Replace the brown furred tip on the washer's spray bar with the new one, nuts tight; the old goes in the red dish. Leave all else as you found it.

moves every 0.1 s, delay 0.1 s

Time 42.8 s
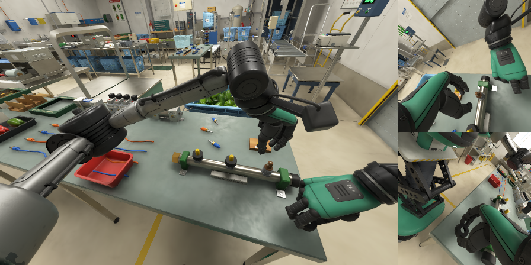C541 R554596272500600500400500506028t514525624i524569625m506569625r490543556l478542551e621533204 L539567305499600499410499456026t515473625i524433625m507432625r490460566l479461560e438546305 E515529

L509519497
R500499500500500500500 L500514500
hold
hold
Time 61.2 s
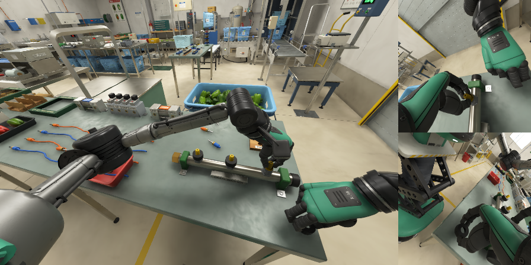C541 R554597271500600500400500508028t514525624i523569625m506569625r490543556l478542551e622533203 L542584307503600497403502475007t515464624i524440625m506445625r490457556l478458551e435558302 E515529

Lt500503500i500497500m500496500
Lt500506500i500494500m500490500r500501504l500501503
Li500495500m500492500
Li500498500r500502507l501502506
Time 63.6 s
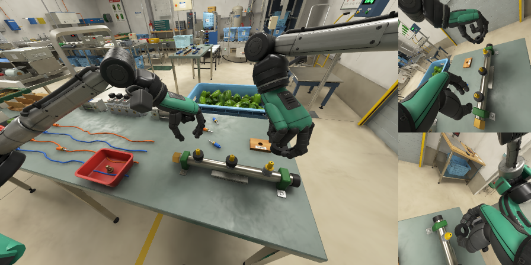C541 R541564304500600499543499409028t514525624i523569625m506569625r490543556l478542551e579505264 L482564320500600501409501458028t515475624i524432625m506432625r490460566l479461560e389547282 E515529

hold
hold
L500500500
hold
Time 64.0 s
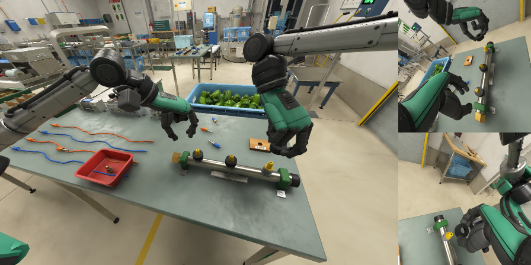C541 R541564305499600500543500410028t514525624i523569625m506569625r490543556l478542551e579504264 L479564320500600500410501457028t515475624i524432625m506432625r490460566l479461560e385545278 E515529

R501507500
R501520500
R501528501
R501528501e499509505
R501523501
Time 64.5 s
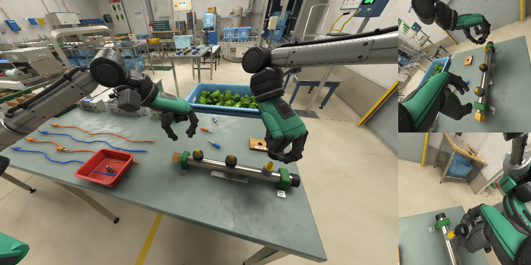C541 R541571305500600500543500410028t514525624i523569625m506569625r490543556l478542551e579508265 L479564320500600500410501457028t515475624i524432625m506432625r490460566l479461560e385545278 E515529

R500518500
R500516499
R500516500
R500514500
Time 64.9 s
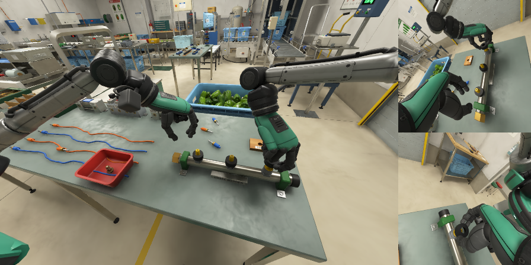C541 R541579305499600500542500409028t514525624i523569625m506569625r490543556l478542551e579511267 L479564320500600500410501457028t515475624i524432625m506432625r490460566l479461560e385546278 E515529

R500511500500499499500
R500507500
Rt503521494
hold
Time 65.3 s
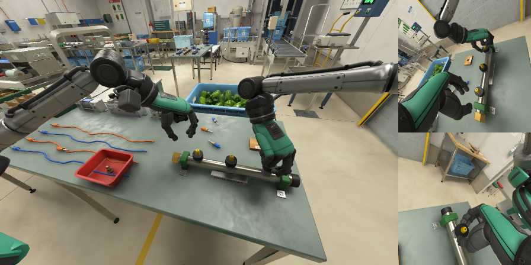C541 R542584305500600500543500410028t514526624i523569625m506569625r490543556l478542551e579513268 L479564320500600500410500457028t515475624i524432625m506432625r490460566l479461560e385545278 E515529

hold
R500501499501525501500e507501497
R501501499501550501500
R502502499501562501500e525505488
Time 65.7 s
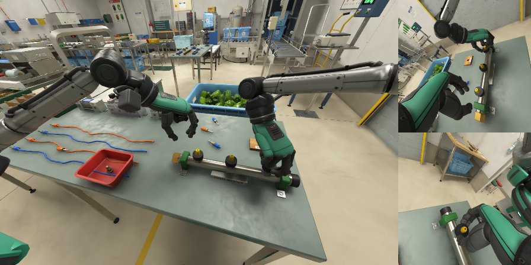C541 R542584305500600501532501405027t515527624i523569625m506569625r490543556l478542551e580514267 L479564320500600500410501457028t515475624i524432625m506432625r490460566l479461560e385546278 E515529

R501502498501562501500
R500503498501562500500e542516474
R500503498500563501500
R501503498500563501500
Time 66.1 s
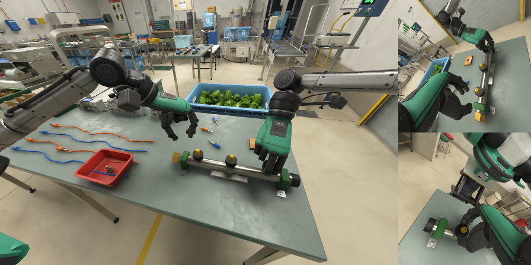C541 R542584305501600501447502415027t515526624i523569625m506569625r490543556l478542551e593517260 L479564320501600500410501457028t515475624i524432625m506432625r490460566l479461560e385545278 E515529

R500503497501563501500e537499456
R500504497501563501500e533500452
R500504498501562501500
R500504498501555501500
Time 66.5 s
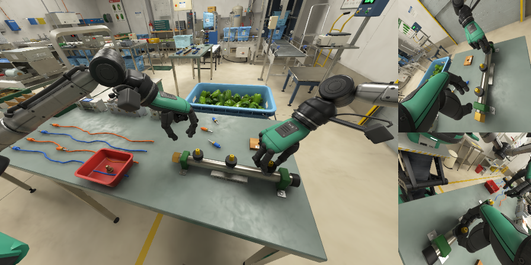C541 R542584305501600500401501490027t514527624i523569625m506570625r490543556l478542551e609518242 L479564320500600500410501457028t515475624i524432625m506432625r490460566l479461560e385545278 E515529

R500504499501548501500e507483472
R500503499501543500500e499474480
R501503499501539500500
R501503499501535500500e493478493
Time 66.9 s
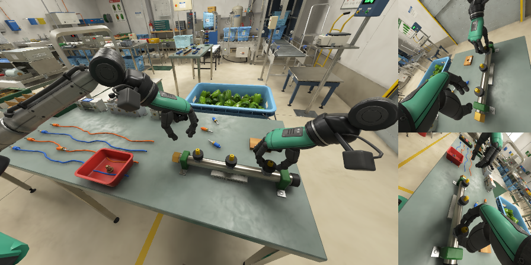C541 R541583304500600500419500558027t514527623i523569625m506570625r490543556l478542551e613511230 L479564320500600500410501457028t515475624i524432625m506432625r490460566l479461560e385545278 E515529

R501503499501533500500e496492499
R500503499501535499500e502507504
R500503500501540499500e503517512
R500502501502545500500t503518495m500488496
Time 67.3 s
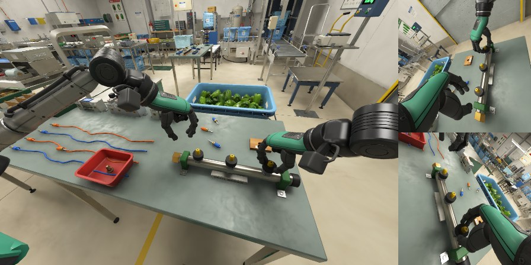C541 R541584304500600499456500590027t514527623i523569625m506570625r490543556l478542551e611507229 L479564320500600500410501457028t515475624i524432625m506432625r490460566l479461560e385545278 E515529

R500502501502551500500
R500501501502557500500
R500501502502561499500e460486550
R500501502502563499500
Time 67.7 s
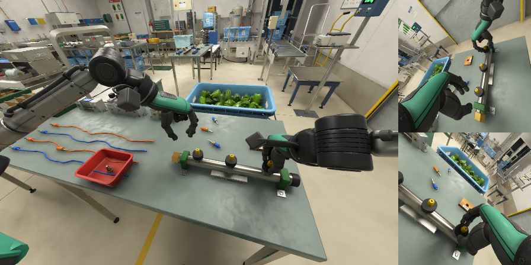C541 R541584304499600500525501597027t515527624i523569625m506570625r490543556l478542551e606507241 L479564320500600500410501457028t515475624i524432625m506432625r490460566l479461560e385545278 E515529

R500500501501563499500e453495545
R500500501501562499500t503518495i499491498m500490497
R500500501501557499500t501509498i500495499m500495498e464506530
R500500500501548499500t500499500i500501500m500499500e471502520 L500500500
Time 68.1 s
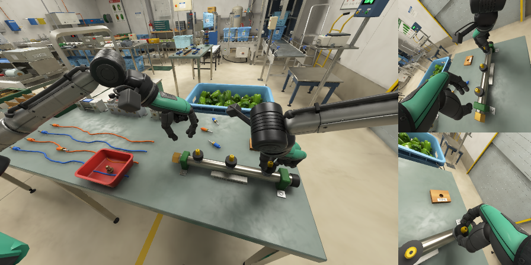C541 R541585305499600500595501530027t515527624i523568625m506570625r490543556l478542551e585506261 L479564320500600500410500457028t515475624i524432625m506432625r490460566l479461560e385546278 E515529

R500500500500517499500m500501500e484491505
R500500500499475499500t501498500i499502500m500501500
R500500499499448499500t501498500i499502500m500502499
R501501498499439499500t500496500i500503500m500503499
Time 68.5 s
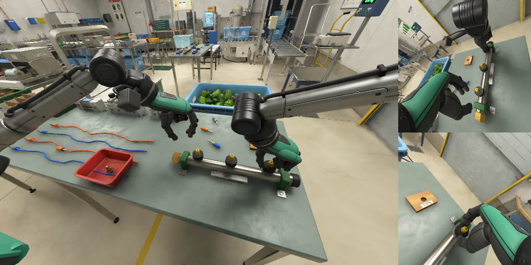C541 R541585305499600500598501518031t515525624i523570625m506572626r490543556l478542551e583503261 L479564320500600500410501457028t515475624i524432625m506432625r490460566l479461560e385545278 E515529

R501501498499438499500t499493501i501505500m500505500r500499502l500499501
R501501499499437500500t499493500m500504500r500498506l501498505e546508456
R501501499499439500500t500495500r500498504l500498504
R502501499499441500500t500499500r500498507l501498504e539518453
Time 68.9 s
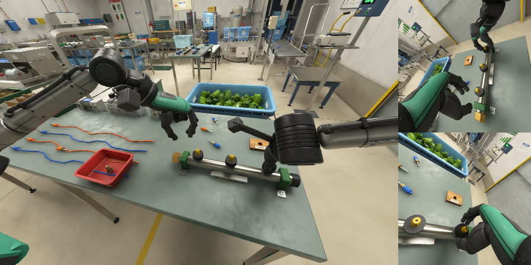C541 R541585304500600499549501587042t515519624i523575625m506576625r490542558l478541552e599504247 L479564320500600500410501457028t515475624i524432625m506432625r490460566l479461560e385545278 E515529

R502501499499445500500i500501500l500499504
R501500500500452500500r500499505
R501500500499458501500r500500502l500501503e511509481
R501500500499461501500r500500501l501500502
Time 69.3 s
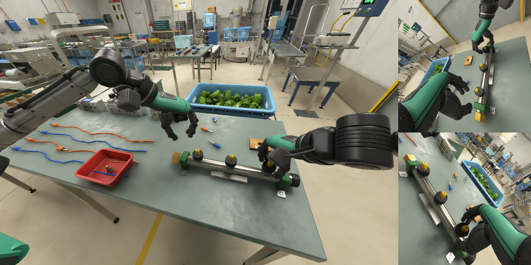C541 R541585304501600500473501596044t515517624i524576625m506577625r490540565l478539558e612511231 L479564320500600500410501457028t515475624i524432625m506432625r490460566l479461560e385545278 E515529

R500500501500462501500r500500501e509521495
R500501500500462501500e509535503
R500501500499461501500e506539508
R500500500499455500500e500538518
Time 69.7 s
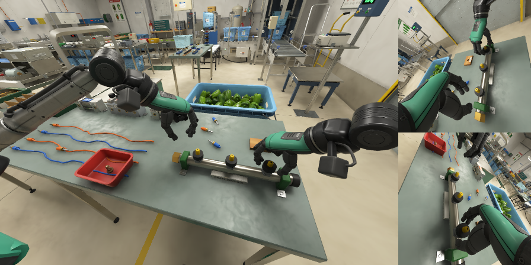C541 R541585304500600500426500568044t515517624i524576625m506577625r490540566l479539560e616519229 L479564320500600500410501457028t515475624i524432625m506432625r490460566l479461560e385545278 E515529

R500501500499449500500
R499500500499444501500
R499499501499440501500
R499499500499438500500
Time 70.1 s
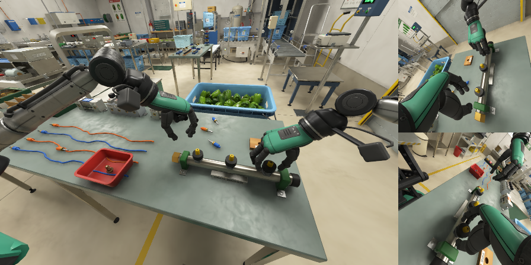C541 R542585304500600500400500505044t515518624i524576625m506577625r490540566l479539560e613530239 L479564320500600500410500457028t515475624i524432625m506432625r490460566l479461560e385545278 E515529

R499500500499437500500e465504546
R499500501499437499500e461495543
R500499501500437499500
R500499501500437498500e462488531
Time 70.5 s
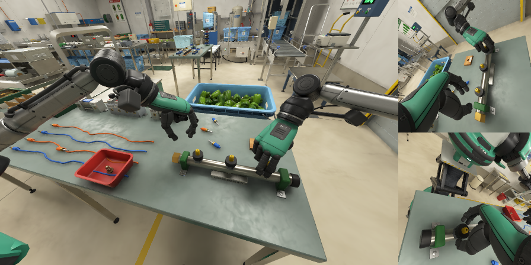C541 R541586305499600500434499425044t515518624i524576625m506577625r490540566l479539560e600533257 L479564320500600500410500457028t515475624i524432625m506432625r490460566l479461560e385545278 E515529

R500499501499438498500i500499500e462472525
R500498501500443498500t500506500i500494500m500494500e467465517
R501498501500452498500t500512500i500488500m500489500e475469509
R501498500500468498500m500488500
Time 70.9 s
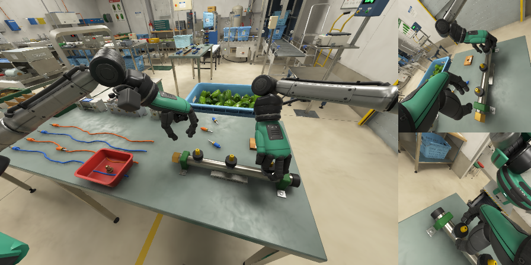C541 R541586305499600500515500401042t515518624i524575625m506576625r490540566l479539560e585524267 L479564320500600500410500457028t515475624i524432625m506432625r490460566l479461560e385545278 E515529

R502499500500485499500t501504499i500498499m500499499r500500499l500500499
Rt501511497i499495498m500499498r500500497l500500498
R501500501t502520494i499492497m500496497l501500497
Rm500493498r500500497
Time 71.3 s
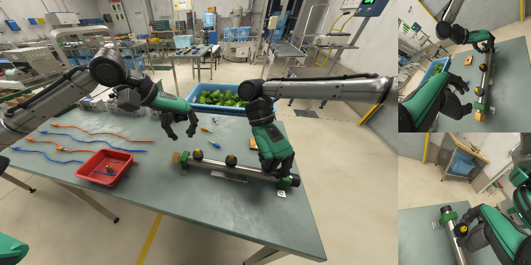C541 R541585305499600500543500410031t515523624i524570625m506570625r490540565l479539559e582520268 L479564320500600500410500457028t515475624i524432625m506432625r490460566l479461560e385545278 E515529

R501500499500516499500t503520494i499489497m500491497r500500497l501501497e502500499
R501500499501540500500i498488497r500500497e511501494
R502500499501556500500r500500497l500500498
R502500499501562501500m499492498r500500497l500500498e530503481
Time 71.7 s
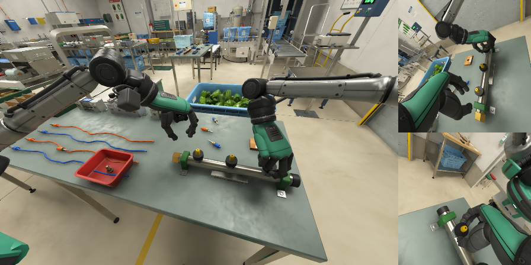C541 R541586305500600500519500402029t514525624i524569625m507569624r490540561l479540555e584520267 L479564320500600500410501457028t515475624i524432625m506432625r490460566l479461560e385545278 E515529

R501501498501563501500
R501501498501563500500t505521494i499490498r500501497l500501498e538499468
R501501498501563500500
R501502498501564501500e538495456
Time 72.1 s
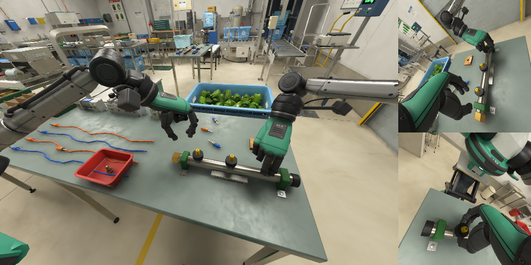C541 R541585305501600500436501423029t513524624i523568625m506568624r490540559l479540553e596521258 L479564320500600500410501457028t515475624i524432625m506432625r490460566l479461560e385545278 E515529

R501502497501564501500r499501499l500501499
R501502497501563500500e527489452
R500502497501558500500
R500502497502551501500r500501499l500501499e508478468
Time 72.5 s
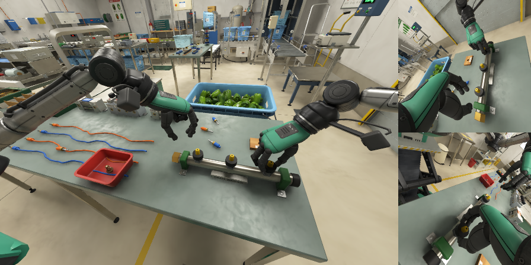C541 R541585305501600500400501503029t513525624i524569625m505569624r490541557l478541552e610518240 L479564320500600500410501457028t515475624i524432625m506432625r490460566l479461560e385545278 E515529

R500502498502546501500
R500501498501540500500
R500501498500534500500
R501501499500531500500e484469498
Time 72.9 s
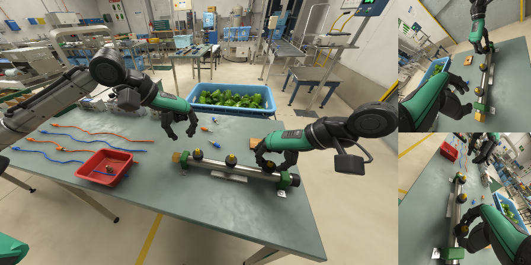C541 R541585305500600501423499564029t513525624i524569625m506569624r490542556l478542551e611507230 L479564320500600500410501457028t515475624i524432625m506432625r490460566l479461560e385545278 E515529

R500501499500530499500e490483501
R499501499501532499500e500502504
R499501499501537500500e506518509
R499500500502542500500e506525517
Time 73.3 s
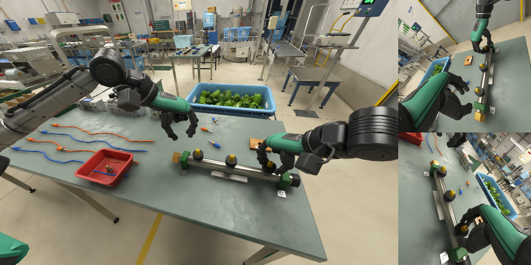C541 R541586304500600500457500590029t514525624i524569625m506569624r490542556l478542551e607500230 L479564320500600500410501457028t515475624i524432625m506432625r490460566l479461560e385545278 E515529

R498500500501548500500e499525529
R498500501501555500500
R498499501502560500500
R498499501502562500500
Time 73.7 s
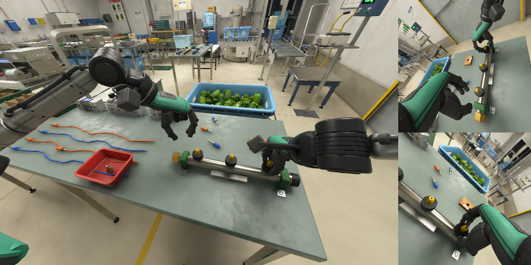C541 R541586304499600499523501597029t514525624i524569625m506568624r490542556l478542551e606508240 L479564320500600500410500457028t515475624i524432625m506432625r490460566l479461560e385545278 E515529

R498499502502563500500e455495545
R499498502501563500500e453494538
R499498502501558499500t503511498i499495499m500496499r500501500
R499498502501550499500t501500500i500501500m500499500r500500499e469501521
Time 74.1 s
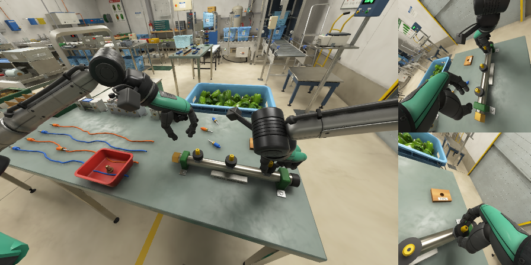C541 R541586304499600500590501543029t513524624i524569625m506569625r490542556l478542551e589506258 L479564320500600501410500457028t515475624i524432625m506432625r490460566l479461560e385545278 E515529

R500498501500522500500t501499500i500501500m500501500r500499500e483491506
R500498501500480500500t501499500i500502500m500501500r500499500
R500499500499450500500t501499500i500502500m500502500
R500500499499439499500t501498500i500503500m500503500r500501500
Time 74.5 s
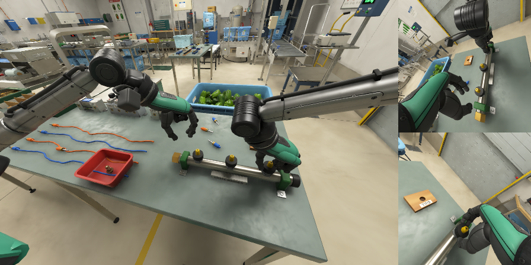C541 R541586305500600500599500516033t513522624i524570625m505570625r490541556l478542551e583504261 L479564320500600500410501457028t515475624i524432625m506432625r490460566l479461560e385545278 E515529

R501500499499438500500t501495500i500505500m500506500r500499502l500499503
R501501499498438500500t501495500m501504500r500499506e546506456
R501501499498439500500m501503500r500499505l501498506
R500500498499441500500t501499500l500499503e539516453
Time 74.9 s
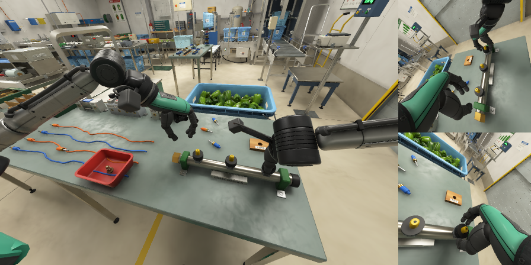C541 R541586304500600499540501591043t514517624i524576625m506576625r490540560l478541553e603505242 L479564320500600500410501457028t515475624i524432625m506432625r490460566l479461560e385545278 E515529

R500500499500445500500r500501504l500500503
R501500499500453501500l500500502
R501501499499459501500e512508479
R500500500498462501500r500500502
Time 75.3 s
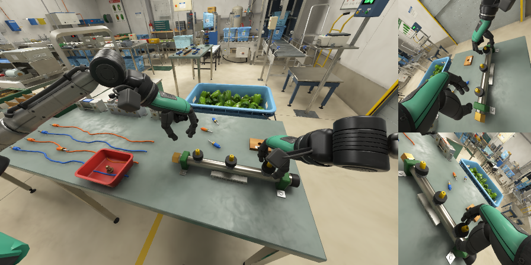C541 R541586304501600500475500597044t515517624i524576625m506576625r490541564l478540557e612511232 L479564320500600500410501457028t515475624i524432625m506432625r490460566l479461560e385546278 E515529

R500500501499463501500l500500501e508518495
R500500500499463501500r500499501e510531500
R500501500499462501500r500499501e508537506 Le500500500
R499500500499458500500l501499501e502538515
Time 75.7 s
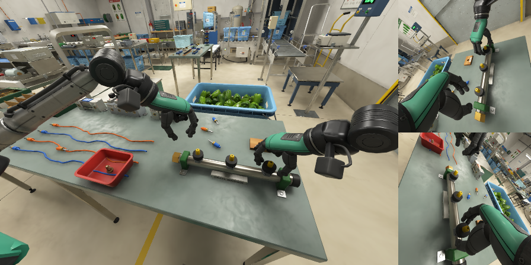C541 R541586304500600500429500570044t515517624i524576625m506576625r490541565l478540558e615517229 L479564320500600500410501457028t515475624i524432625m506432625r490460566l479461560e385545278 E515529

R499501500499452500500e497536522
R499500500499446501500
R500499500499441501500
R499498501500438501500e472506546
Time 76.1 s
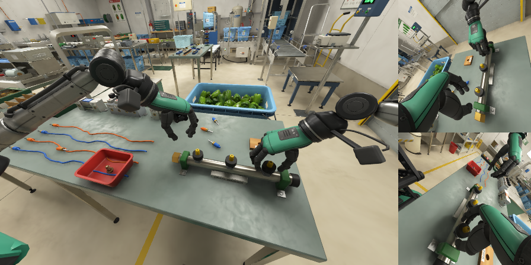C541 R542586304501600500401501512044t515517624i524576625m506576625r490540566l479539559e614531238 L479564320500600500410500457028t515475624i524432625m506432625r490460566l479461560e385545278 E515529

R499499501499437500500
R499499501499437499500e461496546
R500499500499437499500e461492539
R500498501500437499500
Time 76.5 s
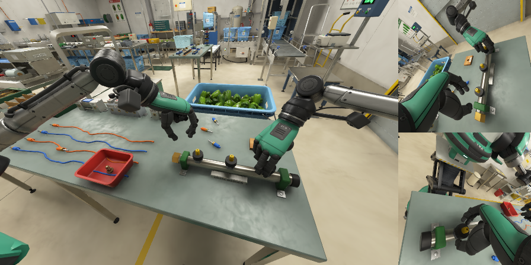C541 R541586305499600500429499430044t515517624i524576625m506576625r490540566l479539559e601533256 L479564320500600500410500457028t515475624i524432625m506432625r490460566l479461560e385545278 E515529

R500498501500437498500e462480527
R500499501500441498500t500504500i500495500m500495500e465465519
R501498501500449498500t500510500i500490500m500490500e472464511
R501498500500462498500t500512500i500489500m500489500
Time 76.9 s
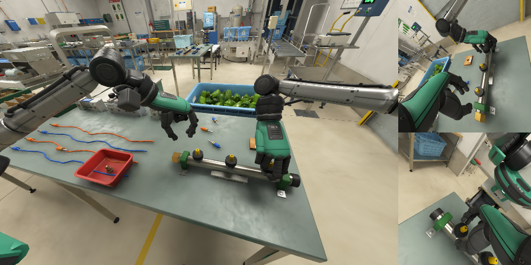C541 R541586305498600500509500400043t515518624i524575625m506576625r490540566l479539559e586525267 L479564320500600500410500457028t515475624i524432625m506432625r490460566l479461560e385545278 E515529

R501499500500480499500t500504500i500499500m500499500
Rt500509498i499496498m500499498r500500498l500500498
Rt501517495i499492497m500495497r500500497
Rt502518495i499490497m500493497l501500497
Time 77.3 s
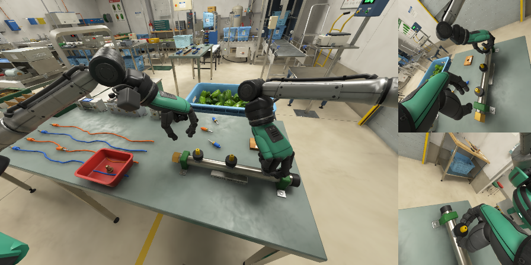C541 R541586305499600500543500410032t515524624i524571626m506570625r490540566l479539559e582520268 L479564320500600500410501457028t515475624i524432625m506432625r490460566l479461560e385545278 E515529

R500499500500509499500t502519494i499487497m499490497r500500497
R501500500501532500500t502519495r500500497l501501497e508502496
R501500500502552500500
R501500500501561500500t503519495r500500497l500500498e527506484
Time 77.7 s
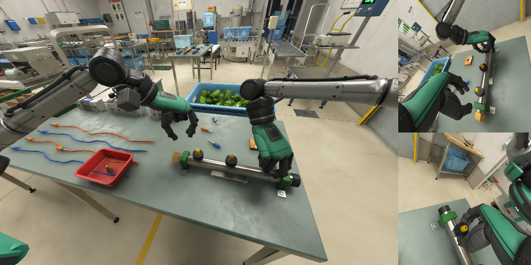C541 R541586305500600500525500403029t514526624i524570625m506568624r491540562l479539556e583521268 L479564320500600500410501457028t515475624i524432625m506432625r490460566l479461560e385545278 E515529

R501501500501563501500r500500497l500500498e533504478
R501501499501563501500
R501502499501563500500e539497463
R501502499501563500500r499501498l500501498
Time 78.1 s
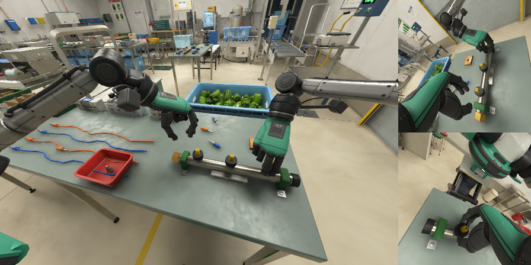C541 R541585305500600500441501420028t514525624i524569625m506568624r491540559l479540553e596522259 L479564320500600500410501457028t515475624i524432625m506432625r490460566l479461560e385545278 E515529

R501502499502563500500e535493454
R501503498502563501500
R501503498502559501500e522487456 Le500499500
R501502499501552501500t504520495m501492498r500502499l500501499
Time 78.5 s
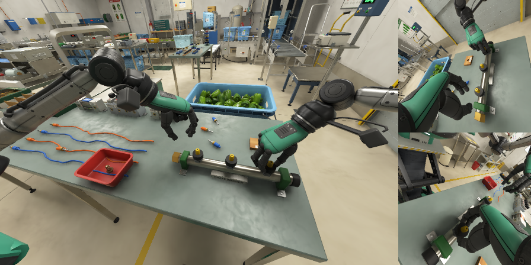C541 R541585305501600500400501497028t514525624i524569625m505568624r490540557l479541551e610519242 L479564320501600500410501457028t515475624i524432625m506432625r490460566l479461560e385545278 E515529

R501502499501545500500
R501502499501541500500e497472483
R502502499501537500500
R501502499501534499500e493477494
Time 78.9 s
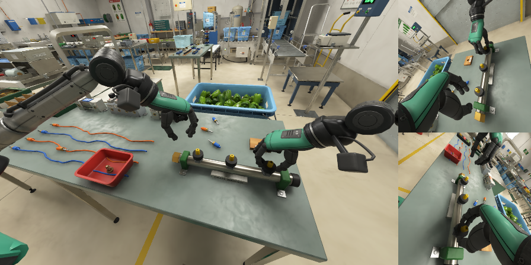C541 R542585305500600500420500560029t514525624i524569625m507568625r490542556l478542551e612511231 L479564320500600500410501457028t515475624i524432625m506432625r490460566l479461560e385545278 E515529

R501502499501532499500e498494498
R500502499501535499500e503509503
R500502499501540499500e504519511
R500501500501545500500
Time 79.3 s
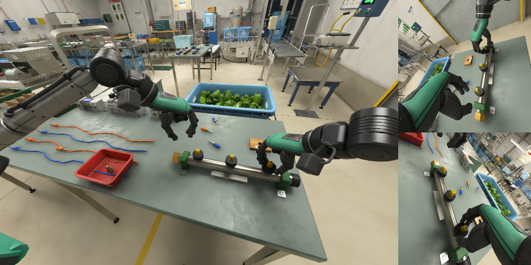C541 R542586305500600500457500590029t515525624i524570625m507568625r490542556l478542551e611507229 L479564320500600500410501457028t515475624i524432625m506432625r490460566l479461560e385545278 E515529

R500501500502551500500
R499500500502558499500t504520494r500501500e469486545
R499500501502562499500
R499500501502562499500e453490550
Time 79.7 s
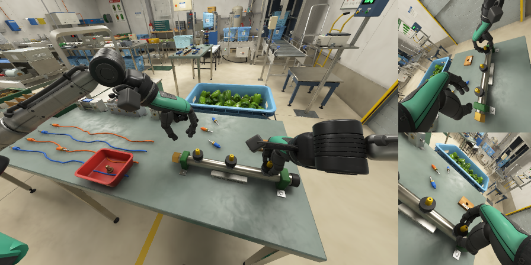C541 R542586304499600500528501596029t515525624i524569625m507568625r490542556l478542551e606508241 L479564320500600500410500457028t515475624i524432625m506432625r490460566l479461560e385545278 E515529

R499499501501562499500
R498499501501562499500t504520495i498491498m499494498e458504538
R498499501501556499500t502509498i499496499m500497499
R499499501501547499500t501500500i501500500m501500500e472501519
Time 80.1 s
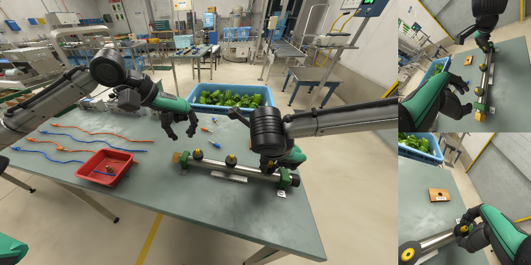C541 R541586304499600500592501538029t515524624i524569625m506567625r490543556l478542551e588506259 L479564320500600500410500457028t515475624i524432625m506432625r490460566l479461560e385545278 E515529

R500499501501513500500t501498500i500501500m501501500e485488503
R500499501500472500500t501498500i500501500m500501500
R500500501499446499500t501498500i500502500m500501500
R501500500499438499500t500496500i500504500m500503499
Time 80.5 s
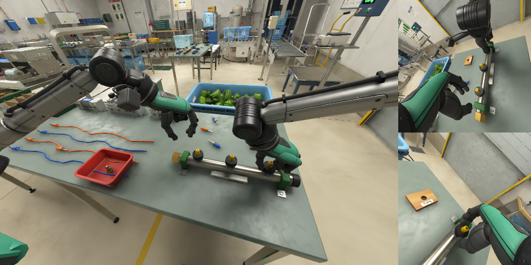C541 R541586304499600500598501519033t515522624i524570625m507570625r490543556l478542551e584504261 L479564320500600500410501457028t515475624i524432625m506432625r490460566l479461560e385545278 E515529

R501500500499437499500t500495500i500505500m500507499r500498503l500498504
R500500499498438500500m500506500r500497504l500499503
R500501498498439500500t500498500i499503500r500498506l501498506e542512453
R501501498499441500500l500499503
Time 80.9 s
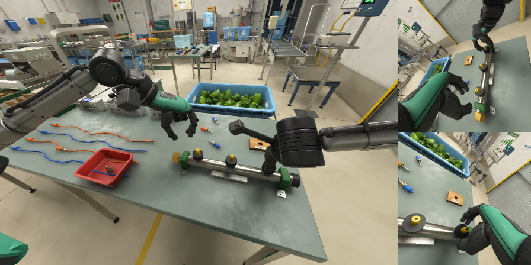C541 R541586305500600499546501589043t515517624i524575625m507576625r490541559l478540553e600505247 L479564320500600500410501457028t515475624i524432625m506432625r490460566l479461560e385545278 E515529

R501500499500447500500r500500503l500500502
R501500500500454500500t500501500r500500502l500500502e517510472
R501501500499459501500r500500502
R500501500499462501500r500500502
